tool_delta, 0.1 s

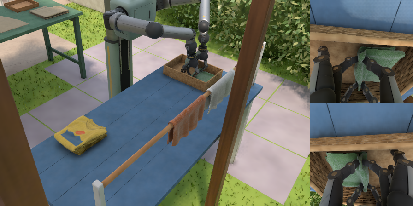R 293 1083 1731, 13 99 2, -79 9 61, 3, tips 0 -13 144, 23 78 145, 0 8 145, -23 78 145. L 361 1086 1821, 0 99 -13, 80 -8 -60, 5, tips 0 11 143, 23 -86 142, 0 -12 145, -23 -85 142. Base. Camera 1908, 2 61 79, 100 -3 0

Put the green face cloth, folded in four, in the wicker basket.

R500500502500500500497t500511495i500500500m500485493r500500500 L500500502500500500495t500491496i500498499m500515493r500496498 B500500500
